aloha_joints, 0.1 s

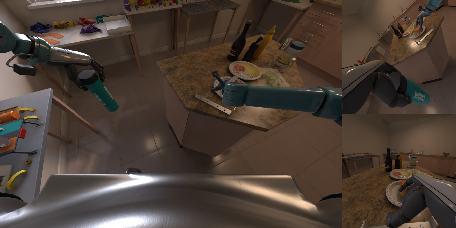R joints 78 50 -98 118 15 -86 152, 537 -240 1041, 59 25 -77, 49 -87 9, 43, tips 15 7 120, 15 88 123, 6 43 75. L joints 65 73 -48 117 89 -70 0, 439 291 1151, 0 0 -100, -76 65 0, 48, tips 16 -13 124, 24 -75 126, 6 -76 125. Torso joints 404. Base. Head 0 57. Camera 109 0 1446, 54 0 -84, 0 -100 0
[1.136, 1.270, -0.842, 2.035, 1.549, -1.213, 0.007, 0.49, 0.016, -0.013, 0.124, 0.024, -0.075, 0.126, 0.006, -0.076, 0.125, 1.355, 0.868, -1.708, 2.067, 0.263, -1.510, 2.660, 0.45, 0.015, 0.007, 0.120, 0.015, 0.088, 0.123, 0.006, 0.043, 0.075, 0.404, 0.000, 0.000, 0.000, 0.002, 1.000]

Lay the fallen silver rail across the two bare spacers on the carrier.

[1.139, 1.270, -0.841, 2.036, 1.550, -1.217, 0.009, 0.34, 0.019, -0.051, 0.114, 0.022, -0.056, 0.121, 0.006, -0.057, 0.118, 1.398, 0.887, -1.712, 2.052, 0.386, -1.445, 2.487, 0.30, 0.016, 0.017, 0.107, 0.016, 0.077, 0.107, 0.006, 0.043, 0.075, 0.404, 0.000, 0.000, 0.000, 0.001, 0.999]
